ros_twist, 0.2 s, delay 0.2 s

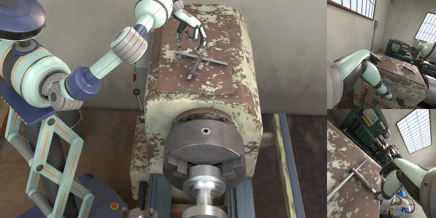R 506 -399 108, -30 -25 -92, 50 -87 7, 59, tips 15 9 124, 24 84 125, 6 83 125, -10 40 65. L 390 45 219, -5 -76 -65, -98 17 -12, 96, tips 15 12 123, 21 -106 124, 4 -106 125, -13 -107 122. Camera -443 -1334 1101, 47 53 -71, 75 -67 -1

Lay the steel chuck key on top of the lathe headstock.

right_twist: {linear: {x: -0.083, y: 0.031, z: 0.040}, angular: {x: 0.00, y: -0.01, z: 0.01}}
right_gripper: {position: 0.060}
right_thumb: {thumb_x: 0.000, thumb_y: 0.000, thumb_z: 0.000}
right_index: {index_x: 0.000, index_y: 0.000, index_z: 0.000}
right_middle: {middle_x: 0.000, middle_y: 0.000, middle_z: 0.000}
right_ring: {ring_x: 0.000, ring_y: 0.000, ring_z: 0.000}
left_twist: {linear: {x: 0.000, y: 0.000, z: 0.000}, angular: {x: 0.00, y: 0.00, z: 0.00}}
left_gripper: {position: 0.096}
left_thumb: {thumb_x: 0.000, thumb_y: 0.000, thumb_z: 0.000}
left_index: {index_x: 0.000, index_y: 0.000, index_z: 0.000}
left_middle: {middle_x: 0.000, middle_y: 0.000, middle_z: 0.000}
left_ring: {ring_x: 0.000, ring_y: 0.000, ring_z: 0.000}
